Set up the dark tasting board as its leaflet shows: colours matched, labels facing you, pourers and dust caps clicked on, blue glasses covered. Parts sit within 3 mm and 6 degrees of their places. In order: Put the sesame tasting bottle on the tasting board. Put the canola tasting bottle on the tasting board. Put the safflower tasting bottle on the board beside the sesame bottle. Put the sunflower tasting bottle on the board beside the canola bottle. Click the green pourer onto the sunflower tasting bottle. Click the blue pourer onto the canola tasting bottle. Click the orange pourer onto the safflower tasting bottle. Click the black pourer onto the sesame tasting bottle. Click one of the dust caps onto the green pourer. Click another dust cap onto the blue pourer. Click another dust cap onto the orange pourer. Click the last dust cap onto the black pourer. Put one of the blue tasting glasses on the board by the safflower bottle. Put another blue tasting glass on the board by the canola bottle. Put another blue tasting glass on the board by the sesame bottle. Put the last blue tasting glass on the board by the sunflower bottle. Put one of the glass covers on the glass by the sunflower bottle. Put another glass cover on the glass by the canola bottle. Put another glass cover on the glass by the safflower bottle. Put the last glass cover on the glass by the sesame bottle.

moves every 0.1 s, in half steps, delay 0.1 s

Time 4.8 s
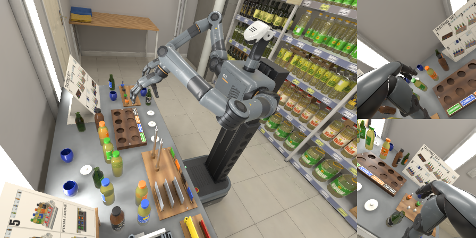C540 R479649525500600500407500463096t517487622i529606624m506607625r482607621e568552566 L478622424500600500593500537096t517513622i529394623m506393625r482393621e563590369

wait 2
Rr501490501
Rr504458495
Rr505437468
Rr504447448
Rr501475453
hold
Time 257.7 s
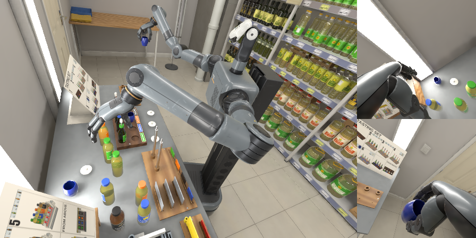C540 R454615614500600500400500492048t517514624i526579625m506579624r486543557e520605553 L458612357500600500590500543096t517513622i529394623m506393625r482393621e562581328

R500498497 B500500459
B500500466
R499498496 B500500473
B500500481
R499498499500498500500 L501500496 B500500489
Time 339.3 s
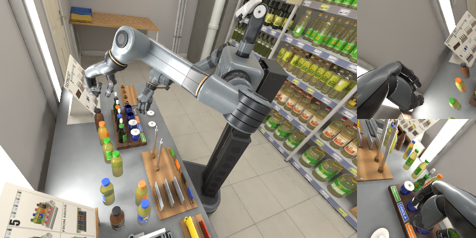C540 R478670458500600499444499417022t516528624i525566625m506566625r487540567e550635545 L447593377499600500600501495017t517470623i525436625m506436624r487460566e551559334

R544572532
R531572523500500500500
R518558513
R509538506
R503518503
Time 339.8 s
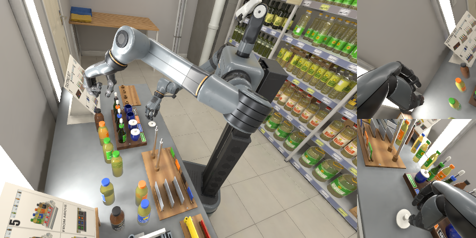C540 R489688466499600500444499417022t516528624i525566625m506566625r487540567e564638550 L447593377499600500600501495017t517470623i525436625m506436624r487460566e551559334

hold
hold
hold
R497504500
R497510500
R497518500
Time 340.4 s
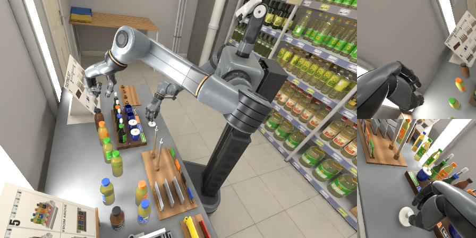C540 R489690466499600500444499417022t516528624i525566625m506566625r487540567e565639550 L447593377499600500600501495017t517470623i525436625m506436624r487460566e551559334

R497524500
R500526500
R500524500
R500518500
R500512500t500504500i500497500m500497500
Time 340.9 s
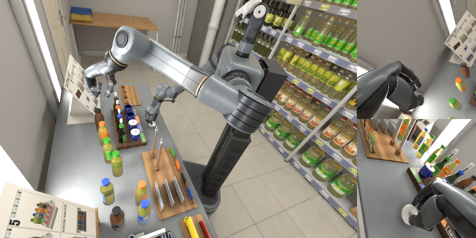C540 R488697466499600500444499417022t516528624i525566625m506566625r487540567e565640548 L447593377499600500600501495017t517470623i525436625m506436624r487460566e551559334

R500508500t500506500i499494500m500495500
R500506500m500495500
Rt500505500i499494500m500495500
Rt500505500i499494500m500495500
Rt500505500i499494500m500495500
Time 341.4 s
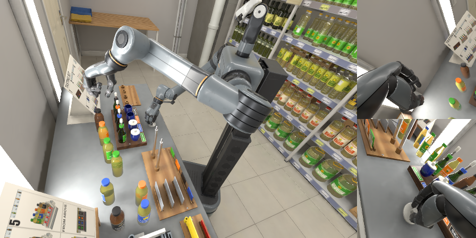C540 R488698466499600500444499417010t516534624i525560625m506560625r487540567e565640548 L447593377499600500600501495017t517470623i525436625m506436624r487460566e551559334

Rt500500499i500499500m500495500
Ri500500499m500494500
Rt501507498i500495498m500498499
Rt501512497i499492498m500498498r500500497
Rt501514497
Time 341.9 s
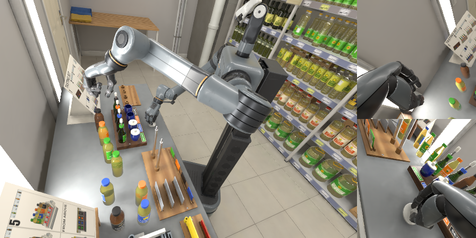C540 R488698466499600500444499417007t516533624i524558625m506554625r487540567e565640548 L447593377499600500600501495017t517470623i525436625m506436624r487460566e551559334

Rt501512497r500500497
Rt502511497m500497498r500500497
R500498500i499492497m500496498r500500497
R496490501r500500497
R489476500
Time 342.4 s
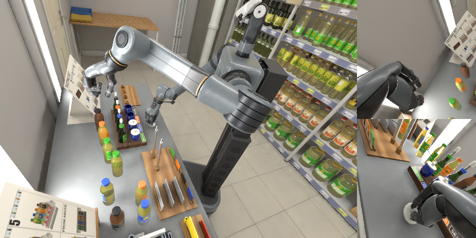C540 R488698466499600500444499417005t516536624i524558626m506556625r487540562e565640548 L447593377499600500600501495017t517470623i525436625m506436624r487460566e551559334

R472454497t502511497r500500497
R453436499
R438424497t502512496i499491497m500496498r500501497
R431424496500498500500
R422428496t502513496m500495498
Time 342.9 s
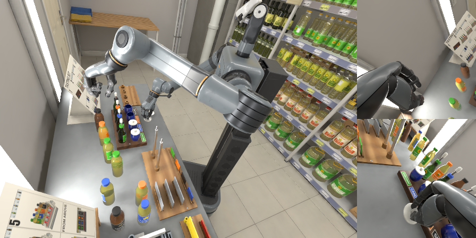C540 R479685466499600500444499417005t516536624i524558625m506556624r487541558e557636548 L447593377499600500600501495017t517470623i525436625m506436624r487460566e551559334

R419440496r500501499
R418462497
R421482497t502513496i499490497r500502499
R443500497
R467510499
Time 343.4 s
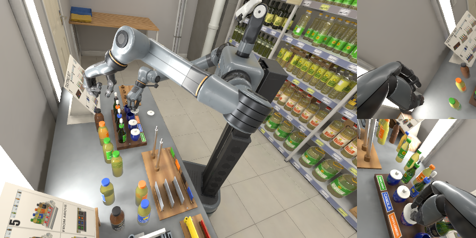C540 R456672465500600500445500417004t516536624i524558626m506556625r486543556e538628539 L447593377499600500600501495017t517470623i525436625m506436624r487460566e551559334

R487508501
hold
hold
hold
R501504499499500499500
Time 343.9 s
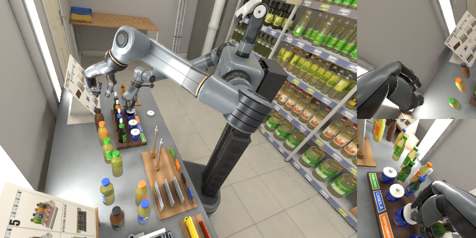C540 R453674465499600500445499417004t516536624i524558626m506556625r486543556e537627538 L447593377499600500600501495017t517470623i525436625m506436624r487460566e551559334

R504510499496500496500
R503512500496500496500
R500514500497500497500
R500514500
R501514499
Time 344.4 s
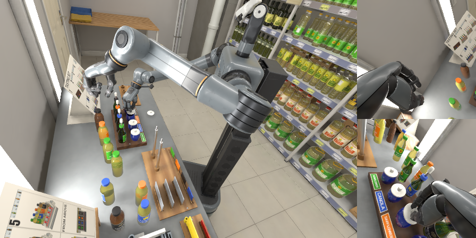C540 R454676464502600497445499417004t516536624i524558626m506556625r486543556e537628538 L447593377499600500600501495017t517470623i525436625m506436624r487460566e551559334

R499510499
R499510499
R497512500
R499512501
R500506500
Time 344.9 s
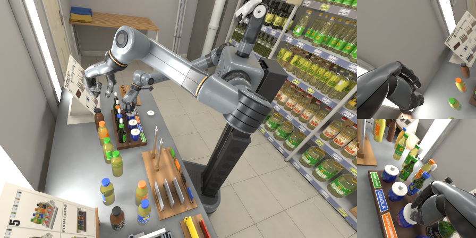C540 R453680464502600497445499417004t516536624i524558626m506556625r486543556e538629537 L447593377499600500600501495017t517470623i525436625m506436624r487460566e551559334

hold
R501502501
hold
R501502501501500499500t502510497i499492497m500496498
Rt501503499i500497499m500499499
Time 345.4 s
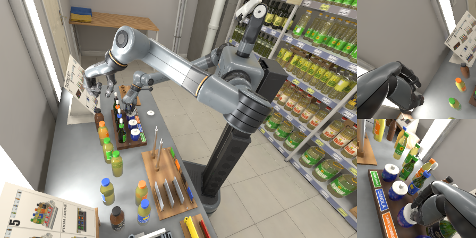C540 R453680464502600497445499417004t516536624i524558626m506556625r486543556e538629537 L447593377499600500600501495017t517470623i525436625m506436624r487460566e551559334

Rt500499500i500501500m500501500
Rt500499500i500501500
Rt500498500i500502500m500502500
Rt500498500i500502500m500503500
Rt500494500i501507499m500506500r500499502
Rt501493500m500508500r500498505
Rt501493500i500504499m500505500r500497506
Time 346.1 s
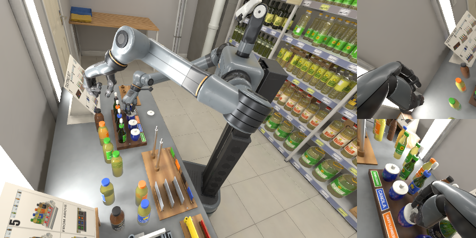C540 R453681464503600498445499417014t516532624i525563625m506561625r486543557e537629536 L447593377499600500600501495017t517470623i525436625m506436624r487460566e551559334

Rt502495500i500501500m500502500r500498507
Ri500499500r500499505
Rt501498500r500500504
Rt500502500i500499500
Rt499503500
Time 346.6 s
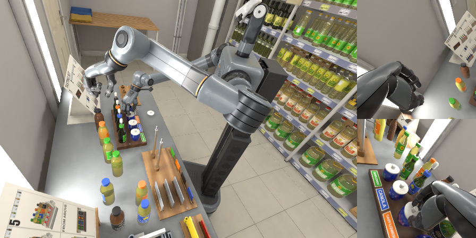C540 R453681464503600498445499417023t518526623i525565625m506564624r487540566e537629536 L447593377499600500600501495017t517470623i525436625m506436624r487460566e551559334

Rt499504500r500500501
Ri500496500m500497500
R500498500t500505500i499494500m500495500
Ri499494500m500495500
Rt500499500i500499499m500495500
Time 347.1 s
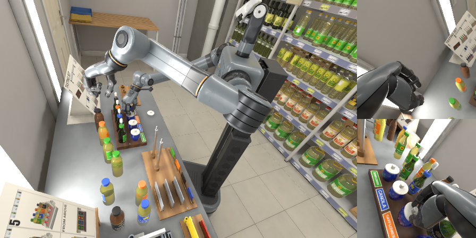C540 R453681464503600498445499417014t517531624i525561625m506561625r487540567e537629536 L447593377499600500600501495017t517470623i525436625m506436624r487460566e551559334

Rt500498500m500495500
Rt500497500m500495500
Rm500495500
Rt500502500m500499500
Rt501507499i500498500m500499499r500500499
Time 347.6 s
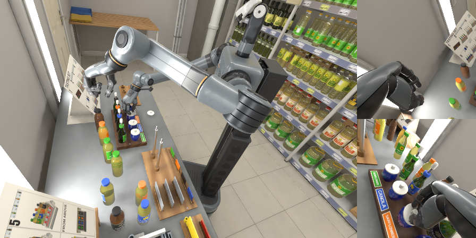C540 R453680464503600498445499417012t517529624i525561624m506554625r487540567e537629536 L447593377499600500600501495017t517470623i525436625m506436624r487460566e551559334

Rt501511498i500496499m500497498r500500497
Rt500506498i500498499m500498498
Rt500502499r500500497
Rt500502499i500498499m500498499r500500497
Rt500503499i500497499r500500497
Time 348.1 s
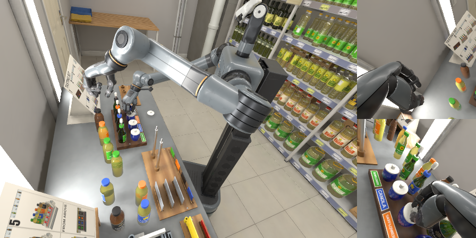C540 R453681464503600498445499417006t517534623i525560624m506554623r487540563e537629536 L447593377499600500600501495017t517470623i525436625m506436624r487460566e551559334

Rt500504499r500500497
Ri500497500r500500497
Rm500498499
Rt500505499r500501497
Ri500496499m500497499
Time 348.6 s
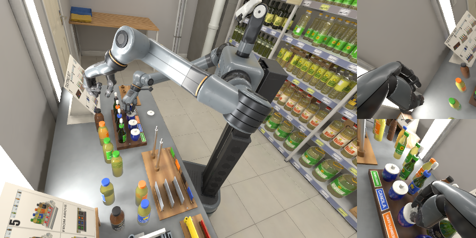C540 R453681464503600498445499417006t517535623i525560624m506554624r487540559e537629536 L447593377499600500600501495017t517470623i525436625m506436624r487460566e551559334

Rt500506499
Rm500496499r500501499
Rt501507498i500495499
Rr500501499
Rt500506499i500496499m500497499
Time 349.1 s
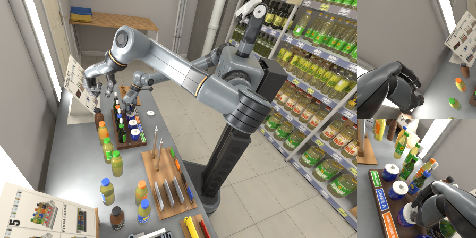C540 R453681464503600498445499417004t517535623i525559624m506553624r487542557e537629536 L447593377499600500600501495017t517470623i525436625m506436624r487460566e551559334

R500502500t500502500i500499500m500499500
Rt500499500i500501500m500501500r500499501
Rt500499500i500502500m500502500
Rt500498500i500502500m500502500
Rt500497500i500503500m500503500
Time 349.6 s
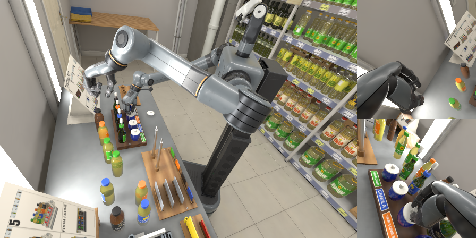C540 R453681464503600498445499417007t517534623i525561625m506554624r487542557e537629536 L447593377499600500600501495017t517470623i525436625m506436624r487460566e551559334

Rt500495500i500504500m500504500
Rt500495500i500502500m500504500
Rt500496500i500500499m500502500
Rt500497500
Ri500499500
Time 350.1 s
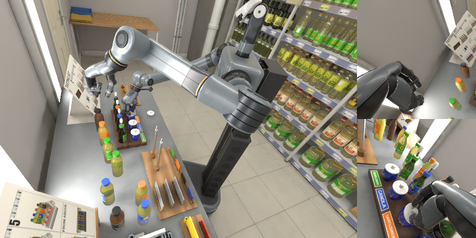C540 R453681464503600498445499417015t517529623i525563624m506559624r487541557e537629536 L447593377499600500600501495017t517470623i525436625m506436624r487460566e551559334

hold
hold
R500490500
R501478501t500497500i500502500m500504500r500500502
R503458503t500499500m500507500r500499505
R506440506i500502500r500499505
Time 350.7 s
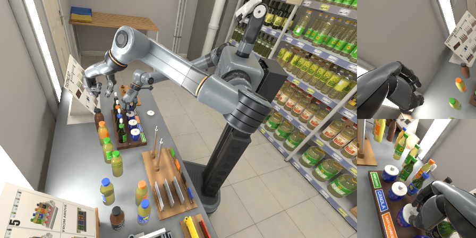C540 R454676464503600498445499417020t517526623i525564625m506562624r487541559e537628538 L446593377499600500600500495017t517470623i525436625m506436624r487460566e551559334

R514426514i500502500r500499506
R526424525i500501500r500500505
R540442539500500500500
R550464549501500501500
R560496559r500500501
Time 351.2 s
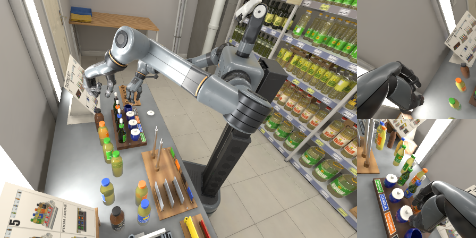C540 R460661471501600498444499417022t517527623i525566625m506566624r487540566e540625546 L447593377500600500600500495017t517470623i525436625m506436624r487460566e551559334

R567522566500500500500
R567542566500500500500
R562554562501500501500
R555566555
R545576545501500501500
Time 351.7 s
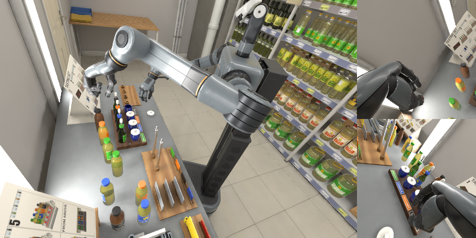C540 R477669488499600499444498417022t517527623i525566625m506566624r487540567e559627560 L447593377499600500600501495017t517470623i525436625m506436624r487460566e551559334

R534582534
R523580523
R513564513
R504542504
R500522500
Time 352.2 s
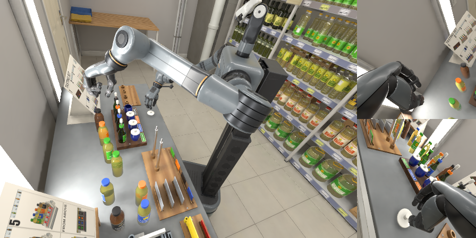C540 R483688495499600499444499417022t517527623i525566625m506566624r487540567e571630562 L447593377499600500600501495017t517470623i525436625m506436624r487460566e551559334

R500506500
hold
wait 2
R497504500
R497512500
R497518500501500499500
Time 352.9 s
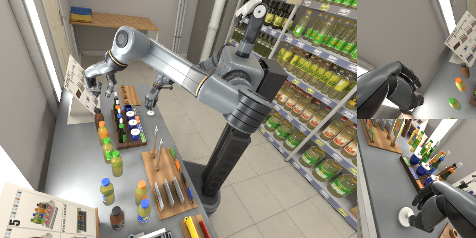C540 R483691495499600499444499417022t517527623i525566625m506566624r487540567e571631561 L447593377499600500600501495017t517470623i525436625m506436624r487460566e551559334

R497522500
R497524500
R500524500
R500520500
R500514500t500502500i500498500m500498500
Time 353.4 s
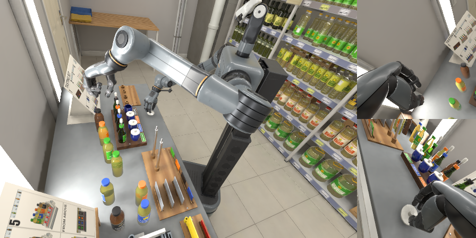C540 R483696495500600500444500417022t517527623i525566625m506566624r487540567e570632560 L447593377499600500600501495017t517470623i525436625m506436624r487460566e551559334

R500508500t500504500i500495500m500495500
hold
R500502500i500495500m500495500
Rt500503500i500495500m500495500
Ri500495500m500495500
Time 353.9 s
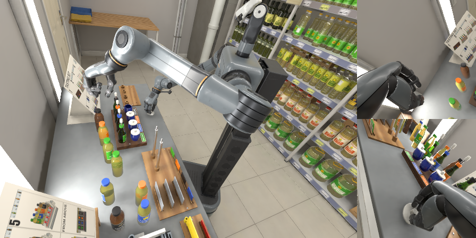C540 R483698495500600500444500417014t517530623i525561625m506561624r487540567e570633559 L447593377499600500600501495017t517470623i525436625m506436624r487460566e551559334

Rt500503501i500495500m500495500
Rt500501501i500499500m500495500
Rt500499500m500495500
Rt500504499i500497499m500499499
Rt501509497i500494498m500499498r500500498
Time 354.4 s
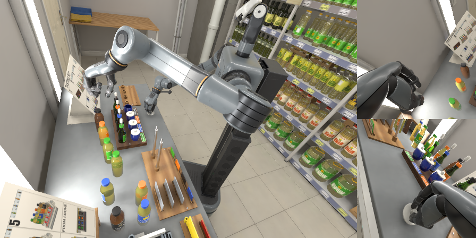C540 R483698495499600500444500417008t517531624i524558625m506554625r487540567e570633559 L447593377499600500600501495017t517470623i525436625m506436624r487460566e551559334

Rt501509498i500495499r500500497
Rm500498499
R500498500t501508498i500495498r500500497
R497490500r500500497
R492480497m500497499
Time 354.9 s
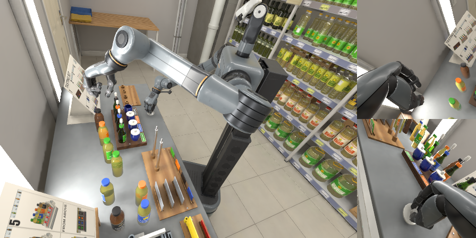C540 R483698495500600500444500417006t516533623i524557625m506554624r487540563e570633559 L447593377499600500600501495017t517470623i525436625m506436624r487460566e551559334

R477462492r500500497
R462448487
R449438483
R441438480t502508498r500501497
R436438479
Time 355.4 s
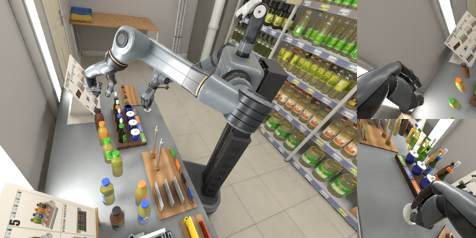C540 R473686492499600500444500417006t516533623i524557625m506554624r487540559e560630557 L447593377499600500600501495017t517470623i525436625m506436624r487460566e551559334

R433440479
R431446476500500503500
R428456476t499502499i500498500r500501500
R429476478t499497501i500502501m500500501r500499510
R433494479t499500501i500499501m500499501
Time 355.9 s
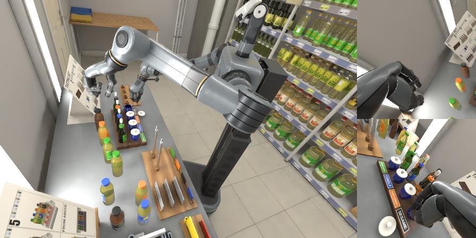C540 R455672486499600500444499417000t518540622i524553624m506552623r487542557e543625549 L447593377499600500600501495017t517470623i525436625m506436624r487460566e551559334

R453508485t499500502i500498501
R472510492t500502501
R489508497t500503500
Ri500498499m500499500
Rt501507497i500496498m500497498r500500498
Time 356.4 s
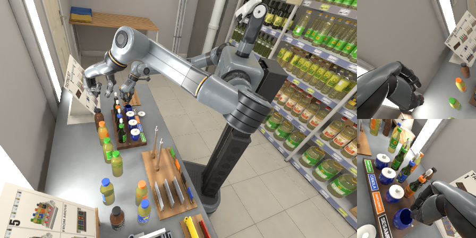C540 R445674483499600500444499417000t517539624i524552625m506551624r487540567e537624543 L447593377499600500600501495017t517470623i525436625m506436624r487460566e551559334

Rt501509497i500495498m500496498r500500497
R500500500t500503499i500498499m500499499
R504500501500496500500t500499500i500501500m500502501r500500499
R511502503500490500500t500493500i501508500m500510501r500500501
R521504507500482500500t500488501i501513501m500515501r500500502
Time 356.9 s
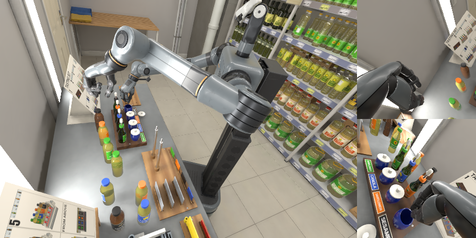C540 R446674483499600500445499416000t516540623i524552625m506550624r487540564e538624543 L446593377499600500600501495017t517470623i525436625m506436624r487460566e551559334

R530504510500474500500t500488500i501513500m500514500r500500502
R534506511500470500500t500492500m500508500
R535510513500466500500r500500501
R537516511499466499500
R537522511500466497500
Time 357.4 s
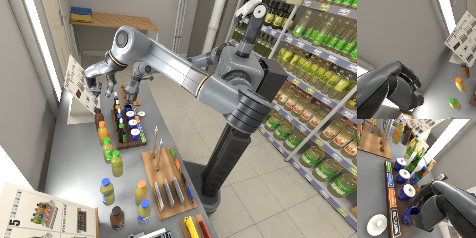C540 R454676485498600499470499405022t516528623i525566624m506566624r487540567e540624547 L447593377499600500600501495017t517470623i525436625m506436624r487460566e551559334

R538530513500466497500
R538536513501466499500
R535540513500468500500
R533542510499470499500
R524536507500476497500
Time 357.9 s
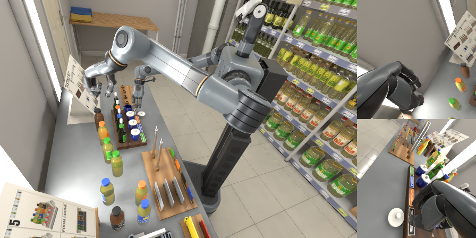C540 R463684488499600499498499400022t516527623i525566625m506566624r487540567e542625548 L447593377499600500600501495017t517470623i525436625m506436624r487460566e551559334

R516524504501486499500
R508512503500492500500
hold
hold
hold
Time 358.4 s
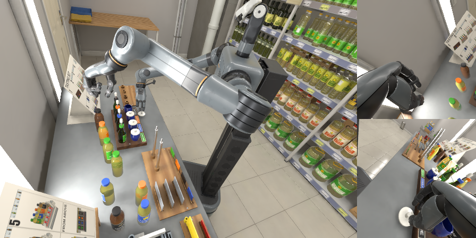C540 R468690490500600499511499401022t516527623i525566625m506566624r487540567e542626547 L447593377499600500600501495017t517470623i525436625m506436624r487460566e551559334

R499504499
R497512497501500501500
R497518497
R500522497
R500526500
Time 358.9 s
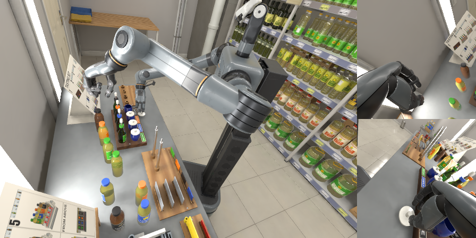C540 R467693489499600499511499401022t516527623i525566625m506566624r487540567e541626546 L447593377499600500600501495017t517470623i525436625m506436624r487460566e551559334

R501524501
R500518500
R500514500t500502500i500498500m500498500
R500508500t500504500i500496500m500495500
R500504500i500496500
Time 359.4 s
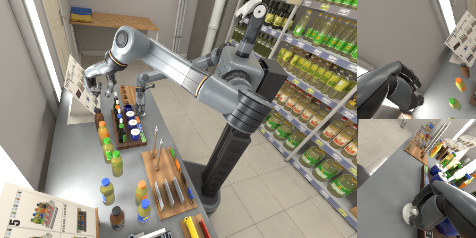C540 R467698489499600499511500401019t517529623i525565625m506564624r487540567e541628543 L447593377499600500600501495017t517470623i525436625m506436624r487460566e551559334

Rt500504500i500495500m500495500
Rt500503500i500495500m500495500
Rt500503500i500495500m500495500
Rt500503500i500495500m500495500
Rt500499500i500499500m500495500
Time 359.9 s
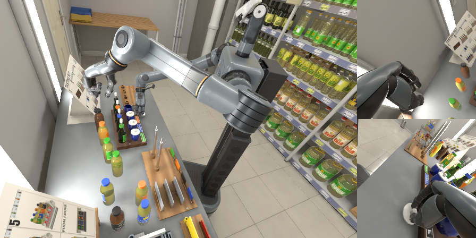C540 R467698489499600499511500401008t517533623i525559625m506556625r487540567e541628543 L447593377499600500600501495017t517470623i525436625m506436624r487460566e551559334

Rm500495500
Rt501504499i500497499m500499499
Rt501510498i500495499m500499499r500500498
Rt501509498i500496499m500500499r500500497
Ri500496499m500498499
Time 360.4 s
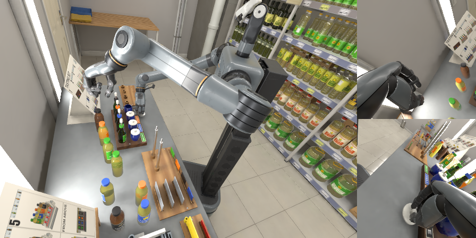C540 R467698489499600499511500401006t517534623i524558625m506554625r487540565e541628543 L447593377499600500600501495017t517470623i525436625m506436624r487460566e551559334

R500498500t501507498i500495498r500500497
R500488500t501508498i499494498m500497498r500500497
R500472500t501509498
R496448499500502500500r500500497
R489428497500504500500i499493498
